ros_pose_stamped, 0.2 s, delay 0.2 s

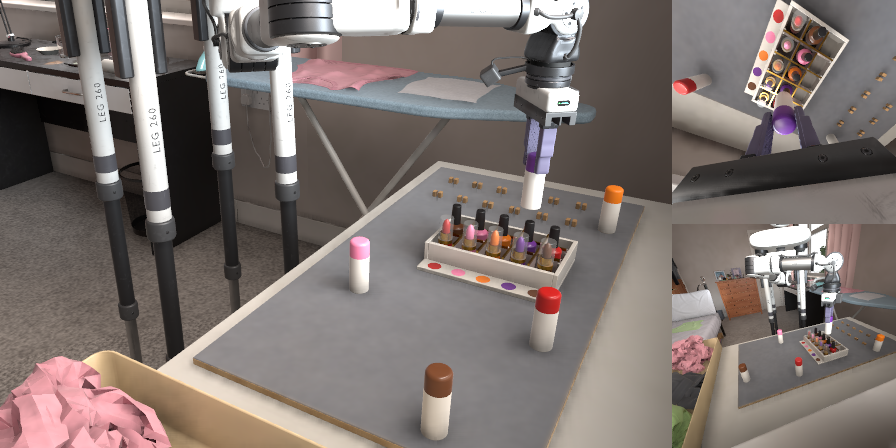R 717 201 205, 0 0 -100, -85 53 0, 30. Base. Camera 1224 -638 540, -69 59 -43, 65 76 0
pose: {position: {x: 0.7174, y: 0.2013, z: 0.2047}, orientation: {x: -0.487, y: 0.874, z: 0.001, w: 0.001}}
gripper: {position: 0.0296}
base: {forward: 0.0000, left: 0.0000, turn_left: 0.000}

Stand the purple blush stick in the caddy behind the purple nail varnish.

pose: {position: {x: 0.7042, y: 0.2493, z: 0.1842}, orientation: {x: -0.487, y: 0.874, z: 0.002, w: 0.003}}
gripper: {position: 0.0255}
